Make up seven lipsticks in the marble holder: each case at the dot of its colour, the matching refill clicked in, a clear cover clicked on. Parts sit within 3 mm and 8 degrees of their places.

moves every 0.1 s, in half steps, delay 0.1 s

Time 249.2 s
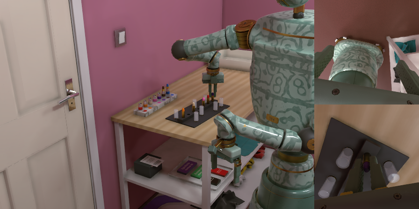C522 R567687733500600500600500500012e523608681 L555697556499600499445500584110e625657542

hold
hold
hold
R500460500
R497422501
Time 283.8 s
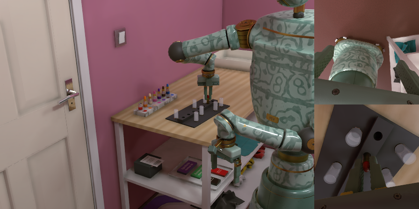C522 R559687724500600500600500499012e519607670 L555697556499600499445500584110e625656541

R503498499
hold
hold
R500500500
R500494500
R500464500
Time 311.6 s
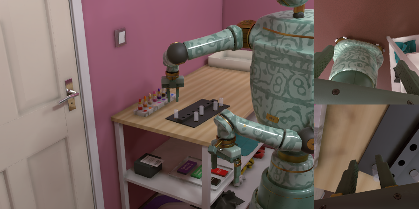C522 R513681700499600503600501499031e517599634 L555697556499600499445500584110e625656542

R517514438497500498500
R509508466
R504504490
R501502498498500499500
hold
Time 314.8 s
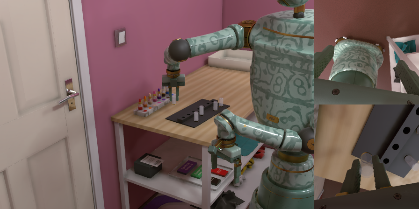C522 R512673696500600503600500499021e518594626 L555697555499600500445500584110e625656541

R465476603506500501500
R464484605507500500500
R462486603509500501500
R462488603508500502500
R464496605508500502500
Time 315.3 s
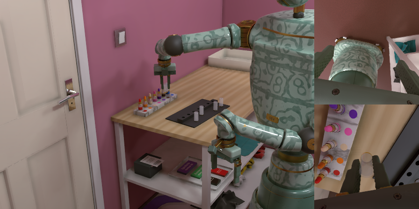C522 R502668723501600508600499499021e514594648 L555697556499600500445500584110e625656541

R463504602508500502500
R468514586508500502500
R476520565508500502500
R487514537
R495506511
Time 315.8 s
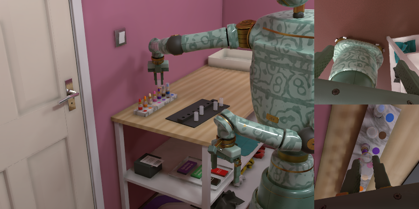C522 R494671745501599513600500499021e517599671 L555697556499600500445500584110e625656541

hold
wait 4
R501500498
hold
hold
hold
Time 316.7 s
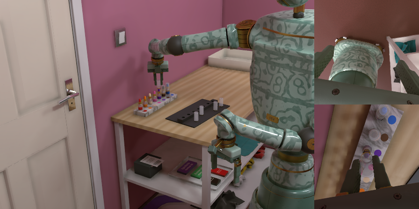C522 R494672745500599514600500499021e518600672 L555697556499600499445500584110e625656541

R502502501
R502506501
R500510500
R499510502
R499510502
R500510500
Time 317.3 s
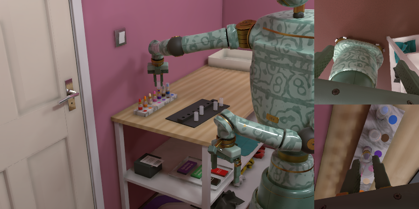C522 R494674746500599514600500499021e518601672 L555697556499600499445500584110e625656541

R501510498
R501510498
R500510500
R500510500
R501510498
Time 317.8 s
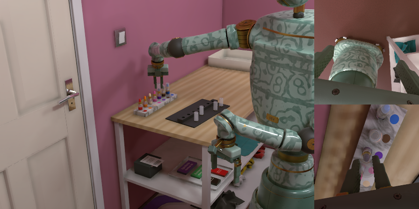C522 R494677746500599514600500499021e519603673 L555697556499600499445500584110e625656541

R501510498
R501510498
R500508500
R500506500
hold
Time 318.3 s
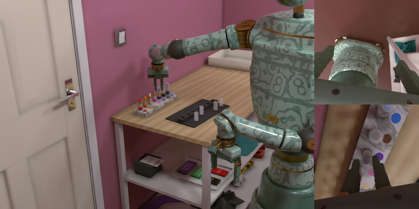C522 R494680745500599514600500499021e520605673 L555697556499600499445500584110e625656541

R501500503
R501500506
R501502506497500501500
R501502506493500500500
R501504503488500500500
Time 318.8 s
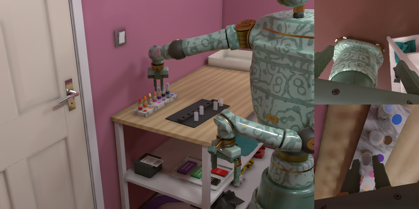C522 R494680746500599513600500499021e520605675 L555697556499600499445500584110e625656541

R500506500486500501500
R500508500484500499500
R502506501487500499500
R502506501
R500508500499500502500
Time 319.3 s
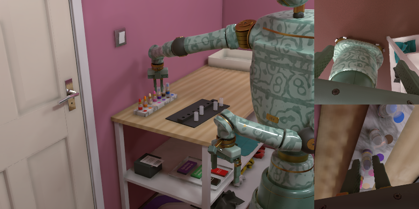C522 R494682747501600501600499499021e524605685 L555697556499600500445500584110e625656541

R501510498
R500514500
R500518500
hold
R499502502500500500500
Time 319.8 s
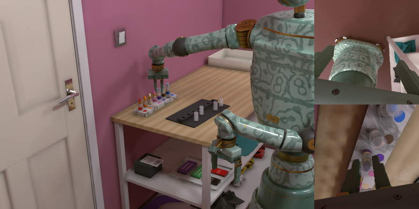C522 R494683746500600500600500499021e525606686 L555697555499600500445500584110e625656541

hold
hold
hold
hold
hold
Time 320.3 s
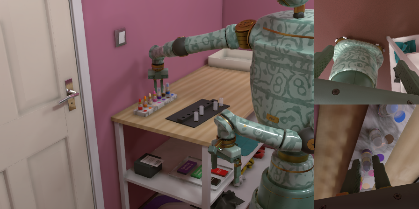C522 R494683746500600500600500499021e524605685 L555697555499600500445500584110e625656541

R500500500500500500500
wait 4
R500502500500500500510
hold
R500500500
R502488501
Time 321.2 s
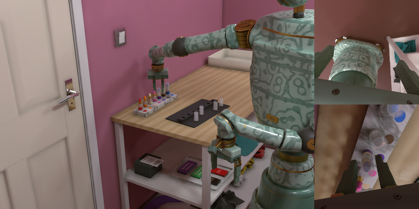C522 R494684746500600500600500499031e524605685 L555697556499600499445500584110e625656541

R503454499
R505424496
R522420483
R545432469
R565470448
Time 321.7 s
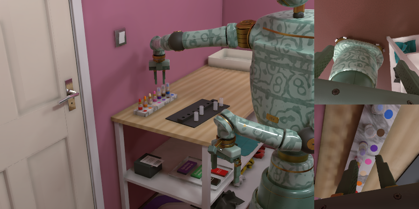C522 R497669744500600500600500499031e520597680 L555697556499600499445500584110e625656541

R579506433
R583524427499500497500
R582526421
R580526420
R580524420
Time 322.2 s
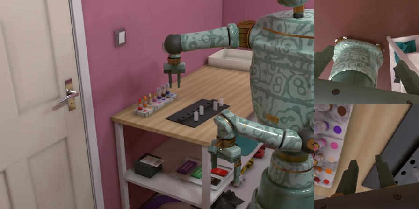C522 R517671726499600500600501499031e515595659 L555697556499600499445500584110e625656542

R582526421
R582526421
R580528420
R578532423
R568534436
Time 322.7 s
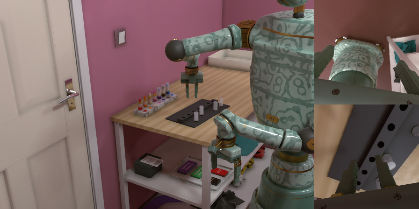C522 R538678705500600500600500499031e515598642 L555697556499600499445500584110e625656542

R551532452
R529520476
R511506493
R503500499
hold
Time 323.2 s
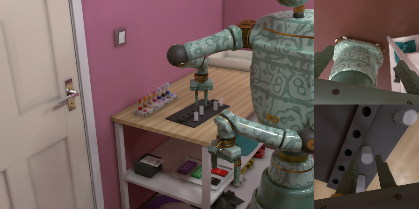C522 R548683697500600500600500499031e517602637 L555697556499600499445500584110e625656542

R500504500
R502520501
R502536501
R502540501
R502534501
R502520501
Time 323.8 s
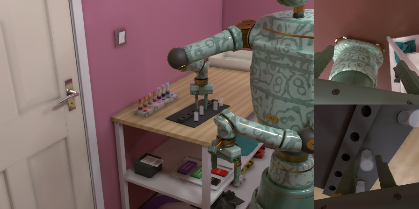C522 R548690697500600500600500499031e518606638 L555697556499600499445500584110e625656541

hold
hold
R500498500502500501469
hold
hold
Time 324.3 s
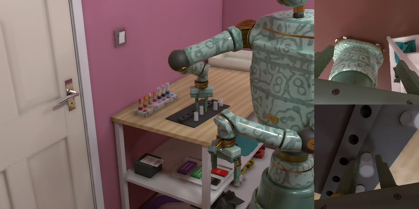C522 R548693697500600500600500499021e518608638 L555697556499600499445500584110e625656541

hold
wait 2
R500462500e497482493
R496424502e492458490
R481412512
R460418527503500499500
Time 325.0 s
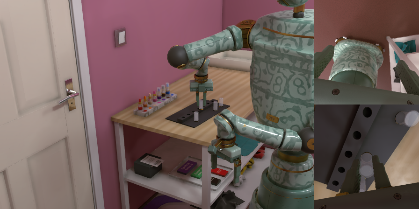C522 R547682697500600501600500499021e517604636 L555697556499600499445500584110e625656541

R438438544506500499500
R420460554506500499500
R411476560504500500500
R410486562506500501500
R410490562506500501500
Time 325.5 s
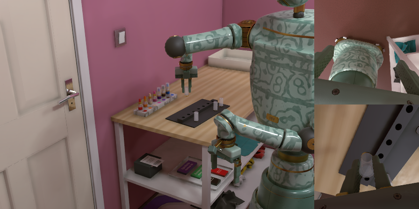C522 R527670710501600504600499499021e515594639 L555697556499600499445500584110e625656541

R409490559506500501500
R409490559508500502500
R408494561508500502500
R408502561506500501500
R413510561506498501500
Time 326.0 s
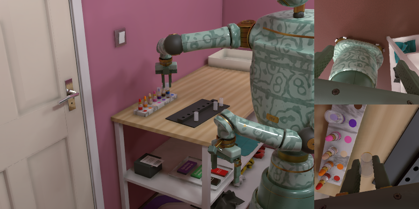C522 R503668726501600510600499498021e514594650 L555697556499600500445500584110e625656541

R425516553508498502500
R443518540
R467512522503500502500
hold
hold
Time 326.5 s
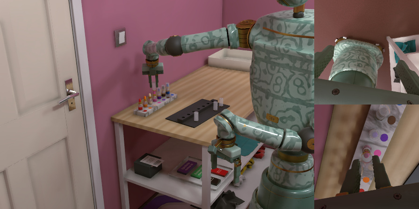C522 R488671737501599514600499499021e516599665 L555697556499600499445500584110e625656541

hold
hold
R500504500
R502510501
R502512501
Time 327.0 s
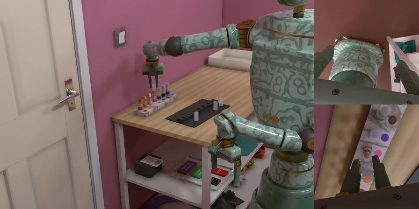C522 R488672736501599514600499499021e516599665 L555697556499600499445500584110e625656541

R502510501
R503510499
R501510498
R501510498
R500510500
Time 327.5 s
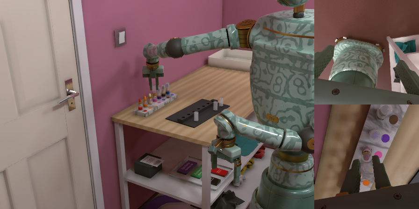C522 R488675736501599514600499499021e517601666 L555697556499600499445500584110e625656541

R500510500
R501510498
R501510498501500503500
R501510498
R501508498500500500500
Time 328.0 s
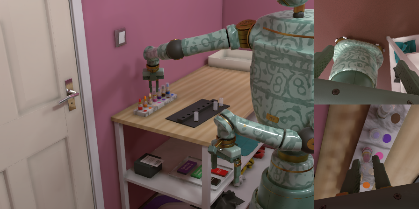C522 R488679736500599514600500499021e517603666 L555697556499600499445500584110e625656541

R500506500
R502504501
R501502503
R500502504
R501502506497500501500
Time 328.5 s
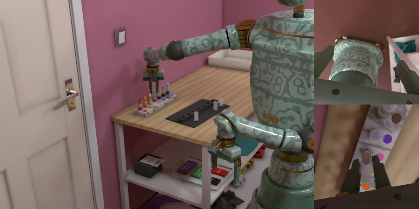C522 R488680736500599514600500499021e518604666 L555697556499600500445500584110e625656541

R501500506496500500500
R501502503490500501500
R500504500487500502500
R502506501486500501500
R500508500484500499500
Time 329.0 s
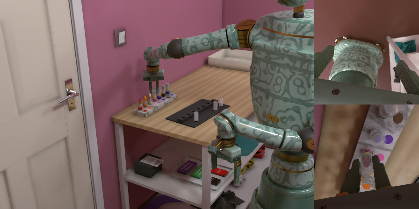C522 R488681737500600506600500499021e519604672 L555697556499600500445500584110e625656541

R500508500
R502508501
R501508498499500502500
R500512500
R500516500
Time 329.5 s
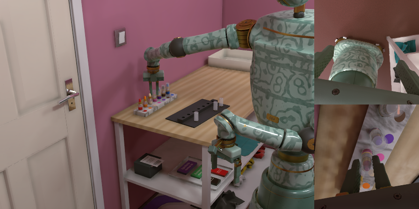C522 R488683737499600500600501499021e521604677 L555697555499600500445500584110e625656541

R500518500
R500516500
R498502503
R499502502
hold
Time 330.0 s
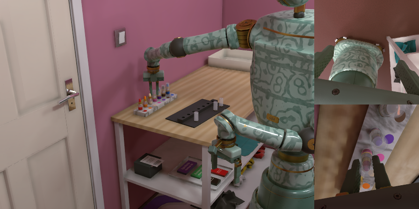C522 R488683737500600499600500499021e521604678 L555697555499600499445500584110e625656541

hold
hold
hold
R500500500
hold
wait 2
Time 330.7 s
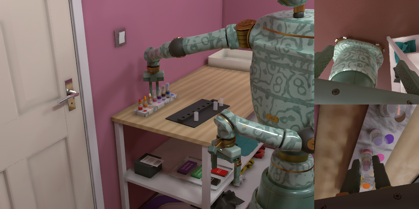C522 R488683737500600500600500499021e521604678 L555697556499600499445500584110e625656541

hold
R500502500500500500510
R500502500501500498500
R500500500
R500488500
R503458499
R507430497
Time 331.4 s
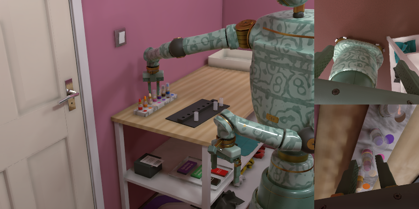C522 R488683737500600500600500499031e521604677 L555697556499600499445500584110e625656541

R520420487
R536430473
R554468454
R568506439498500499500
R572524429
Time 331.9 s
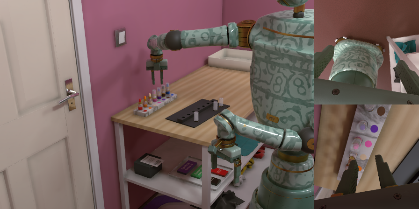C522 R495666732500600501600500499031e515593664 L555697556499600499445500584110e625656541

R569528423
R568528420
R566526419
R566526419
R566526419
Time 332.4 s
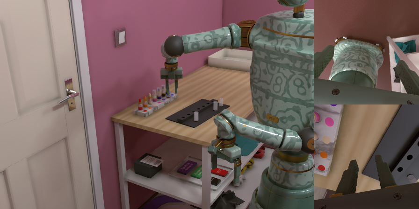C522 R513673711499600501600501499031e515595643 L555697556499600499445500584110e625656541

R566524419
R566524419
R565524421
R564524422
R555520433
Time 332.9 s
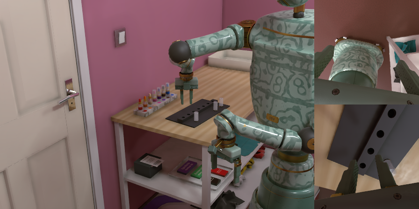C522 R530680690500600501600500499031e519596624 L555697556499600499445500584110e625656541

R543516449
R524508473
R508502491
hold
hold
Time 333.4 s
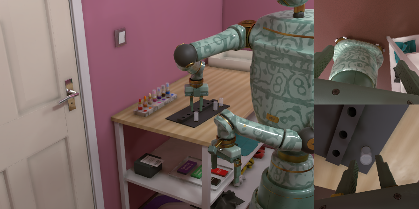C522 R539684678500600500600500499031e523597615 L555697556499600499445500584110e625656541

R500520500
R500538500
R499542502
R500534500
R500518500
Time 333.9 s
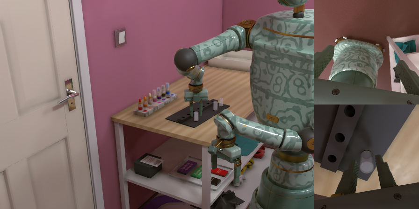C522 R539691678500600500600500499031e524602616 L555697556499600499445500584110e625656541

R500506500
hold
R502498501500500500469
hold
hold
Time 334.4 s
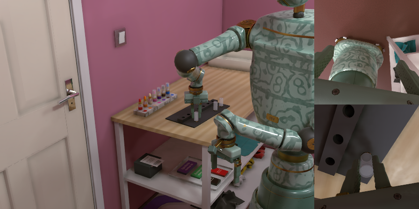C522 R539693678500600500600500499021e524603617 L555697556499600499445500584110e625656541

R500500500
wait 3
R500460500
R496420502
R484406514503500499500
R464414532e492448502
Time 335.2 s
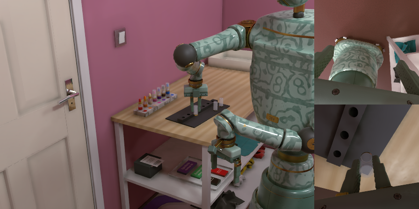C522 R538682679500600501600500499021e523597616 L555697556499600499445500584110e625656541

R442438551506500499500
R424464566506500499500
R414482574507500500500
R413492576506500501500
R413496576506500501500
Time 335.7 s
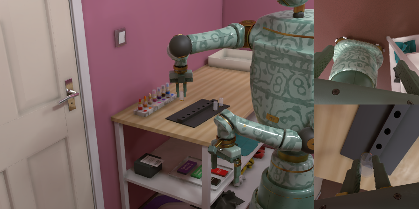C522 R520670695501600505600499498021e519589623 L555697556499600500445500584110e625656541

R413498576506500501500
R413498576506500501500
R412498575506500501500
R412500575508500502500
R415504572
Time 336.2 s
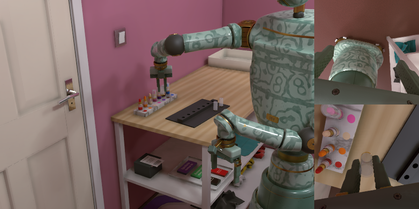C522 R496669715502599510600498498021e515592641 L555697556499600500445500584110e625656541

R426510563505498503500
R443514550506498501500
R469510528505500503500
hold
hold
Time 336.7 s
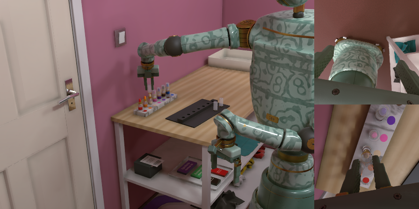C522 R482672727501599514600499498021e515598659 L555697556499600499445500584110e625656541

hold
R500502500
R500506500
R500508500
R500510500
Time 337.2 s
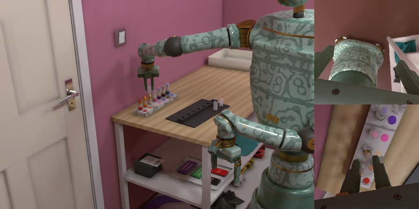C522 R482672727500599514600500498021e515598659 L555697556499600499445500584110e625656541

R500510500
R502510501
R502510501
R500510500
R501510498
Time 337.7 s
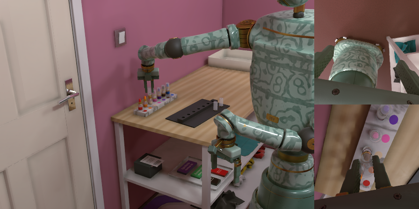C522 R482675727500599514600500498021e516600659 L555697556499600499445500584110e625656541

R501510498
R501510498
R500510500
R500510500
R501510498
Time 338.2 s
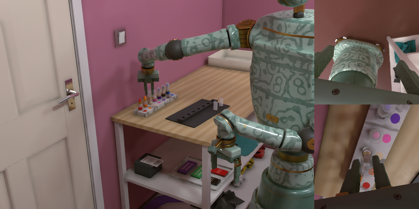C522 R482679727501599514600500499021e516602660 L555697556499600499445500584110e625656541

R501508498
hold
R501502503
R500504504
R500504504497500501500
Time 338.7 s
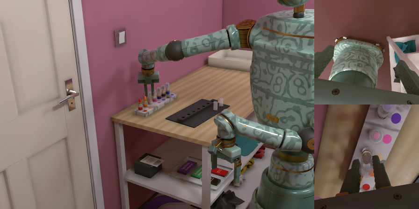C522 R482680727500599514600500498021e516603660 L555697555499600500445500584110e625656541

R501502506496500500500
R502502504491500499500
R501504503487500502500
R500506500485500502500
R500508500486500501500
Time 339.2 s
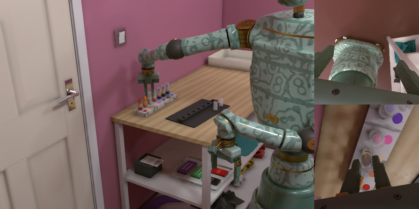C522 R482681728500600506600500498021e517603666 L555697556499600500445500584110e625656541

R500508500490500501500
R502508501
R501508498
R500512500500500500500
R500516500
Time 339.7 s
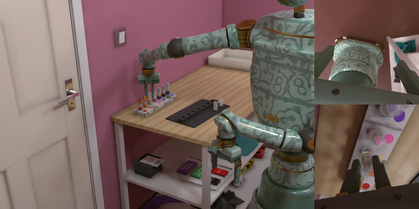C522 R482683728500600501600500498021e518603671 L555697555499600500445500584110e625656541

R499520502
R499516502
R499502502
hold
hold
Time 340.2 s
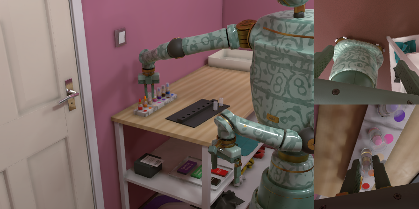C522 R482683728500600500600500499021e519603671 L555697556499600499445500584110e625656541

hold
hold
hold
R500500500
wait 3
R500500500500500500510
hold
